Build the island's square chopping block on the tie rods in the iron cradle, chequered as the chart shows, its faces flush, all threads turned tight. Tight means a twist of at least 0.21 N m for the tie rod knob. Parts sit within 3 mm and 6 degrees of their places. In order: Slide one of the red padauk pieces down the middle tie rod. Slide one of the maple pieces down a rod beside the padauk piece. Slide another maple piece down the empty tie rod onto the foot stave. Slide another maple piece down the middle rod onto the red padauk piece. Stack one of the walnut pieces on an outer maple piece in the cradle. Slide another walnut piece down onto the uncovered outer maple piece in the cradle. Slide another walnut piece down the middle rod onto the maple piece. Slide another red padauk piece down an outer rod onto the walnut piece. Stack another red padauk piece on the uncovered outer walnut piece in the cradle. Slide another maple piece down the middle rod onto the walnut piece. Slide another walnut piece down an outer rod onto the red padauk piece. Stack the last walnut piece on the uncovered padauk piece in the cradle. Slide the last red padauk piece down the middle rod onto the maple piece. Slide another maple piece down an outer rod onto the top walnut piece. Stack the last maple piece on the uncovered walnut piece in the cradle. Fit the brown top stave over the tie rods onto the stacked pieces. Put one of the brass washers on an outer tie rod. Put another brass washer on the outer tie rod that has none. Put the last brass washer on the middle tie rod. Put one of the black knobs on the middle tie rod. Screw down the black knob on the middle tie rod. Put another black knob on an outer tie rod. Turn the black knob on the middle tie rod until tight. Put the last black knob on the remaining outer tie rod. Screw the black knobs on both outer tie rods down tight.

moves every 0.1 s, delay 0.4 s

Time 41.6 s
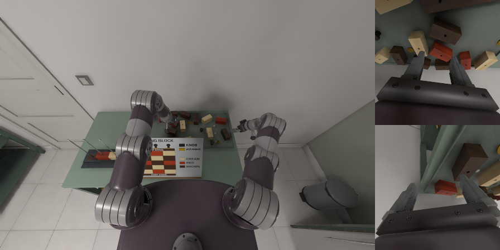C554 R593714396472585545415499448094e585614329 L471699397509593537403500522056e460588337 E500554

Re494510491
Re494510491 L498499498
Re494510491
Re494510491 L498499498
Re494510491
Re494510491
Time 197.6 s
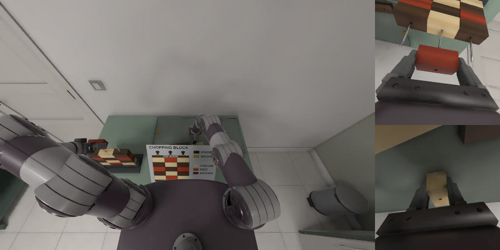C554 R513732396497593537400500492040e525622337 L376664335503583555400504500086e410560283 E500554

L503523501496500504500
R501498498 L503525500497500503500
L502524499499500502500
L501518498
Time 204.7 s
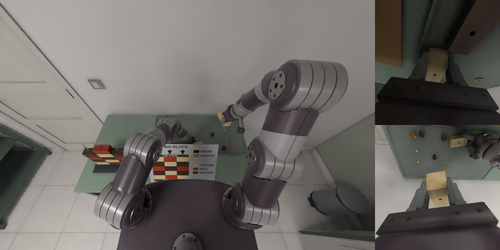C554 R552647361491594533403500475040e551539299 L512731365537593508479500598039e476617327 E500554

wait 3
L499480499
R496499498 L498460500
R481498494499500500500 L494450504501498500500
R463497490498500500500 L488449510502496500500
R448496487497500500500 L478446516503494500500
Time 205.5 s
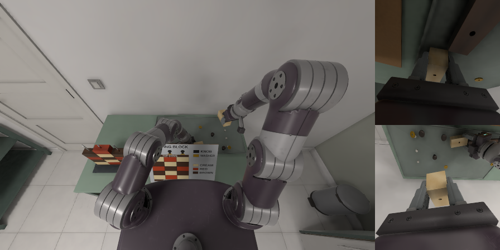C554 R552647361491594533403500475040e551539299 L512731365537593508479500598039e476617327 E500554

R437496485497500501500 L469444520504492500500
R433496482498500501500 L462444517504490500500
R435496479 L457446511503488501500
R436498477501500502500 L453450502502487501500
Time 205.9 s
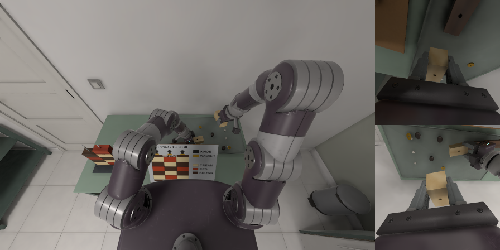C554 R544647359492595531403500475040e546538297 L509711367536592511475498597039e474599326 E500554

R437501475502499503500 L450453493501485501500e475456480
R443503475502498503500 L449458483500484502500e476457477
R452504478502498503500 L448462475499482502500e477458473
R465504483501499503500 L449467467498480500500e478463468
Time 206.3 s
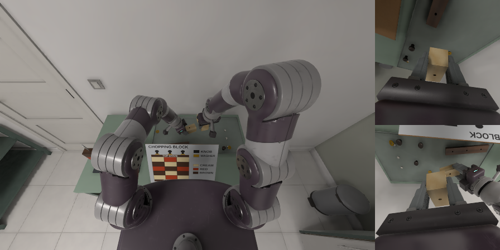C554 R518646353493596528403500476040e535537293 L494688375534591522461492592039e465579321 E500554

R478502488500499503500 L452470462497479499500e481467464
R490501493 L455472457496476498500e484470460
L459474454496473496500
L465477456497473495500
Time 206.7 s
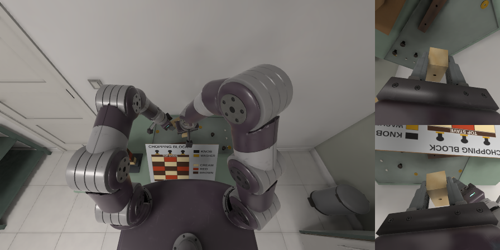C554 R494647344490594531403498475040e524538290 L472668369526591531440490580039e454559310 E500554

L471480461498476495500e495480465
Re499499502 L479485471499481495500e497483478
L487490481499487497500e498489487
L494495490499493499500e499495493
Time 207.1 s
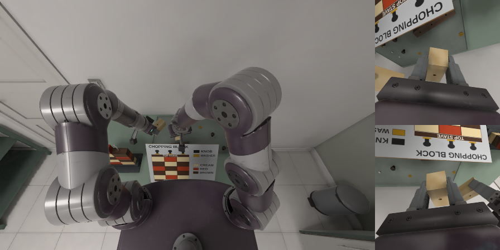C554 R487648341487594531404496474040e522539290 L454657354520592535419495558039e446546291 E500554

L499498497e500499498
Le499501501
hold
hold
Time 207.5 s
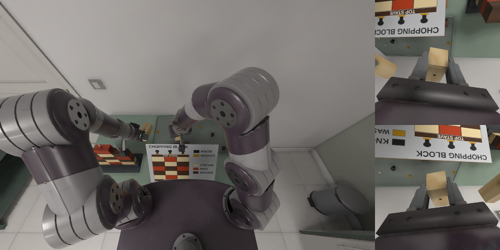C554 R487649341487594531404496474040e521539291 L441650340515591539404504528039e445540280 E500554

hold
hold
R502499499
L502498499
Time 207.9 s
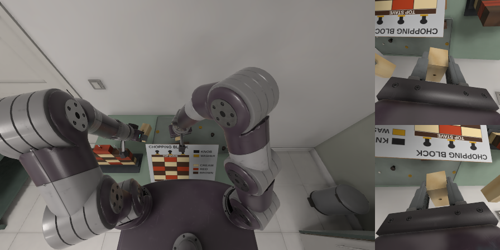C554 R487649341487594531404496474040e521539291 L441650339514591539403504526039e445540279 E500554

hold
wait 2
B500502500
B499509500
B498519500
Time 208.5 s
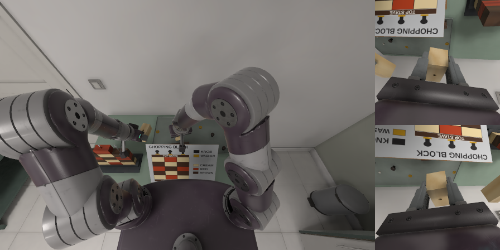C554 R488649341487594531404496474040e521539291 L441650339514591539403504526039e445540279 E500554

B497529500
B496538499
R495499498 B495546499
B494552500
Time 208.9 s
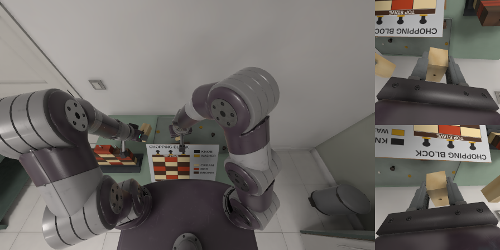C554 R487649341487594531404495474040e520539290 L440650339513591539403503526039e444540279 E500554

B493558500
B493561499
B493563499
B493564500
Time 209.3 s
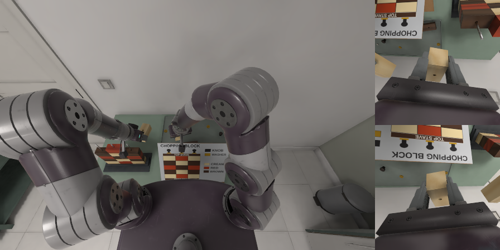C554 R487649341487594531404496474040e524539291 L440650339514591539403504526039e447540280 E500554

B494563500
B494559499
B494556499
B494550500
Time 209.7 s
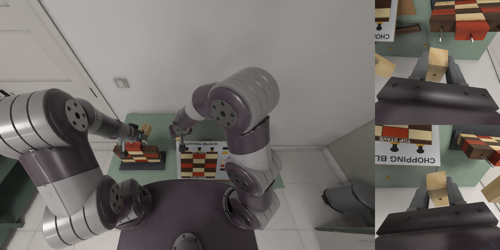C554 R488649341487594531404496474040e525539291 L441650339514591539403504526039e448540280 E500554

B495542500
B497533499
B498524499
B498514500
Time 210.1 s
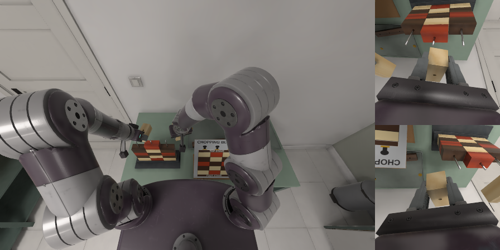C554 R488649341488594531404496474040e525539291 L441650339514591539403504526039e449540280 E500554

hold
hold
hold
hold
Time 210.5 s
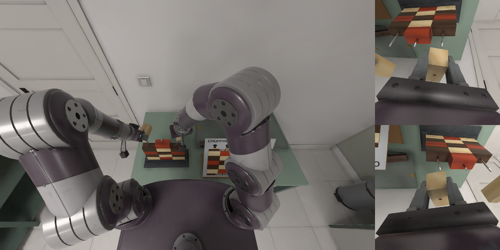C554 R489649341488594531404496474040e523539291 L442650339514591539403504526039e447540280 E500554

hold
hold
hold
hold
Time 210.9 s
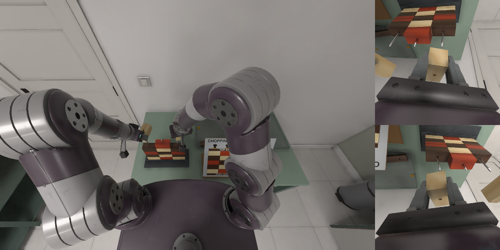C554 R488649341487594531404495474040e521539291 L441650339514591539403504526039e444540279 E500554

hold
hold
hold
hold
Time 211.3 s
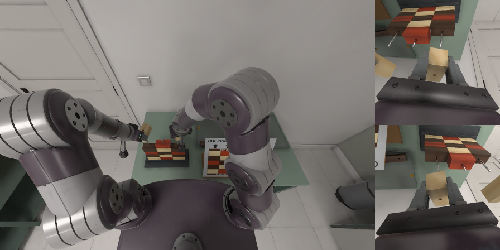C554 R488649341487594531404496474040e522539291 L441650339514591539403504526039e445540279 E500554

hold
hold
R498498499e502505495 L496498498
R494498499 L492498497
R493498497501500501500 L492499497
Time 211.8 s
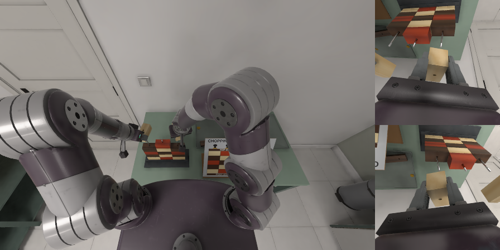C554 R488649341487594531404496474040e521539291 L441650339514591539403504526039e445540279 E500554

R494498497 L494499498e496499503
R496499497500500500500 Le497499503
R498499497 L500499499
R500500498
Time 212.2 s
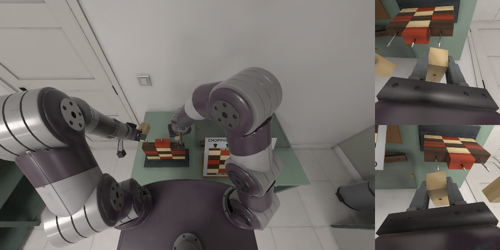C554 R487647341487594531404496474040e521539289 L439648339514591539403504526039e445538278 E500554

hold
hold
hold
R505513498500501500500e498510503 L505513499500501499500
